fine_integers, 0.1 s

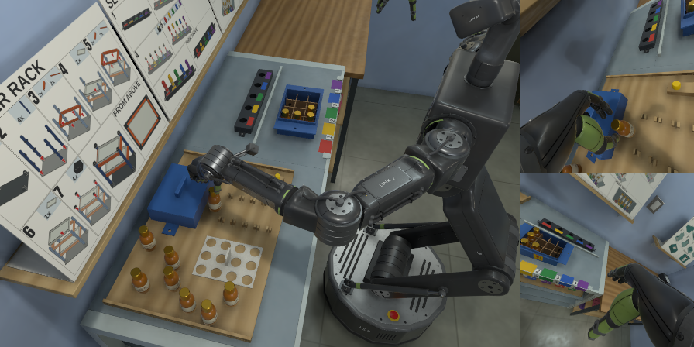R 314 -372 1168, 0 0 -100, 100 0 0, 96, tips 15 -12 123, 21 106 124, 4 106 125, -13 107 122, -28 104 102. L 563 414 948, 0 -1 -100, -86 50 0, 37, tips 15 -20 124, 23 -72 126, 6 -73 125, -10 -40 66, -22 -39 60. Base. Camera 112 956 1778, 32 -58 -75, -88 -48 0
31388,-37205,116753,-22212,-22207,9,9600,1495,-1203,12307,2111,10564,12424,395,10632,12533,-1254,10667,12163,-2815,10435,10223,56341,41389,94760,15638,-27179,99,3715,1543,-2036,12411,2342,-7227,12572,581,-7275,12518,-978,-4028,6622,-2174,-3904,5996,0,0,0

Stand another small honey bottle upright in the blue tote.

31395,-37197,116753,-22201,-22198,-2,9600,1492,-1200,12307,2112,10562,12425,393,10631,12533,-1256,10666,12164,-2816,10434,10224,56330,41343,93956,15639,-27177,101,3741,1537,-2056,12410,2339,-7221,12574,579,-7280,12514,-979,-4028,6626,-2157,-3906,6009,-3,-1,-1
